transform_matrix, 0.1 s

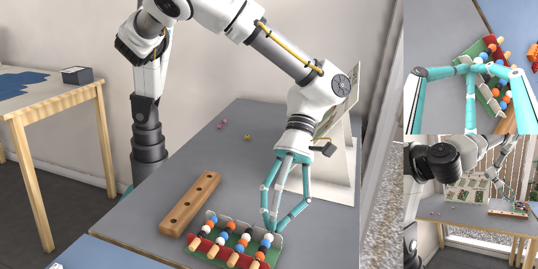R 480 -623 843, -22 -63 -74, -94 -6 33, 0, tips 0 -8 199, 5 3 199, -6 3 199. Base. Camera 421 -1143 1283, -15 89 -43, 99 16 0
matrix: 0.257 -0.941 -0.221 0.480 -0.772 -0.062 -0.632 -0.623 0.581 0.333 -0.743 0.843; gripper: 0.000; thumb: 0.000 -0.008 0.199; index: 0.005 0.003 0.199; middle: -0.006 0.003 0.199
base: 0.000 0.000 0.000

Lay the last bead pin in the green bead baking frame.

matrix: 0.257 -0.941 -0.220 0.481 -0.773 -0.064 -0.631 -0.621 0.579 0.332 -0.744 0.838; thumb: 0.000 -0.004 0.198; index: 0.002 0.001 0.198; middle: -0.002 0.001 0.198
